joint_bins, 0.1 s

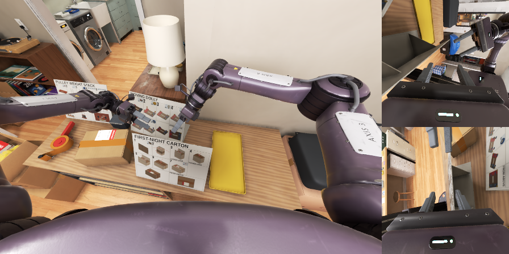R joints 90 23 -96 85 -59 33 -91, 461 66 361, -31 57 -76, 86 -17 -48, 50. L joints 100 50 -140 76 0 83 -38, 485 205 352, -37 -86 -34, -14 -32 94, 60. Torso joints 870. Base. Head 0 54. Camera 131 2 821, 58 0 -81, 0 -100 0

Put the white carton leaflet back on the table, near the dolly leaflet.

130 129 129 128 126 130 129 116 128 128 128 128 128 128 128 139 128 128 128 128 128 128
